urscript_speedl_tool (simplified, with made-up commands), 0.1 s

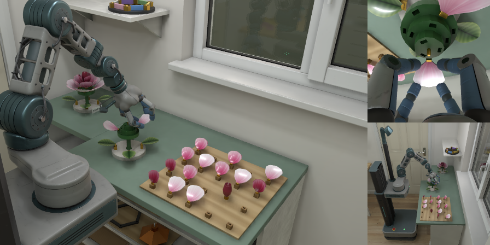R -127 634 1223, 47 85 24, 19 -37 91, 50, tips 0 -33 158, 34 0 157, 0 36 157, -36 0 157. Base. Camera 771, 2 47 88, 100 -4 0

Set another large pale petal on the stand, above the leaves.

speedl(in_tool([0.005, -0.004, 0.009, 0.00, 0.00, 0.00]), a=5)
rq_move(199)
set_thumb([0.000, 0.000, 0.000])
set_index([0.000, 0.000, 0.000])
set_middle([0.000, 0.000, 0.000])
set_ring([0.000, 0.000, 0.000])
set_base([0.000, 0.000, 0.00])
